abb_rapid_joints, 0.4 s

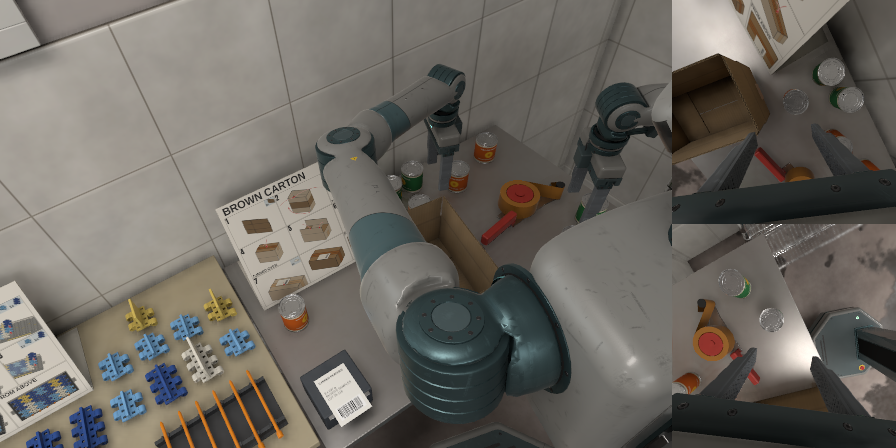R joints 70 60 -85 130 75 -87 0, 453 -288 242, 0 0 -100, -94 34 0, 88. L joints 78 3 -90 63 80 -84 -37, 689 -52 219, 0 0 -100, 99 -14 0, 88. Torso joints 871. Base. Camera -109 372 1077, 64 -11 -76, -29 -95 -10
T_ROB_R: MoveAbsJ [70.5,59.6,-84.6,129.8,74.9,-87.2,0.0], vmax, fine, tool0;
T_ROB_R: g_MoveTo 87.7;
T_ROB_L: MoveAbsJ [78.5,2.6,-90.0,63.0,79.7,-84.0,-37.1], vmax, fine, tool0;
T_ROB_L: g_MoveTo 88.4;
Set_torso [870.9];
Set_base [0.0,0.0,0.0];

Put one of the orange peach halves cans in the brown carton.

T_ROB_R: MoveAbsJ [70.4,60.3,-84.6,130.7,74.7,-87.1,0.2], vmax, fine, tool0;
T_ROB_L: MoveAbsJ [78.7,2.7,-90.0,64.2,79.5,-84.2,-36.0], vmax, fine, tool0;
Set_base [46.7,33.9,-0.1];
